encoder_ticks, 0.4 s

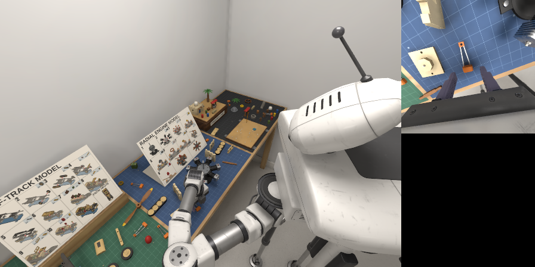R joints -44 98 101 138 92 77 -53, 531 -131 42, -1 0 -100, -66 -75 0, 54. Torso joints 624. Base. Camera 429 389 965, 10 -75 -65, -99 -11 -3
1553,3161,3193,3620,3099,2925,1448,54,624,0,0,2048

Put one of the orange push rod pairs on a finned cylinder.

1564,3139,3245,3614,3155,2905,1437,42,624,0,0,2048
